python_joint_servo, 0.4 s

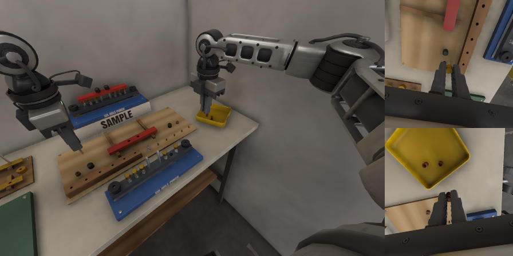R joints 95 41 -93 81 -86 91 -70, 520 -236 77, -1 1 -100, -94 -33 0, 9. L joints 116 34 -114 96 -69 79 -15, 460 149 109, 0 0 -100, -94 -33 0, 11. Torso joints 313. Base. Camera 118 -30 386, 70 -27 -67, -36 -93 0
right.servo_j([1.665, 0.724, -1.629, 1.410, -1.494, 1.587, -1.222])
right.gripper.move(0.009)
left.servo_j([2.026, 0.594, -1.997, 1.683, -1.213, 1.382, -0.260])
left.gripper.move(0.011)
torso.move(0.313)
base.move(0.000, 0.000, 0.000)

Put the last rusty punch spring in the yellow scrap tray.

right.servo_j([1.612, 0.696, -1.636, 1.142, -1.525, 1.549, -1.464])
right.gripper.move(0.000)
left.gripper.move(0.000)
